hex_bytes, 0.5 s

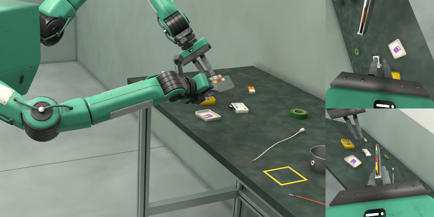R 175 545 1627, 67 28 69, 66 -64 -38, 13. L 180 552 1828, 58 79 -21, -77 61 18, 13. Camera 1553, 1 35 94, 100 -3 0

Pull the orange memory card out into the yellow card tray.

7FF8017FF800800800FEEC4C57279F833A94A93E10
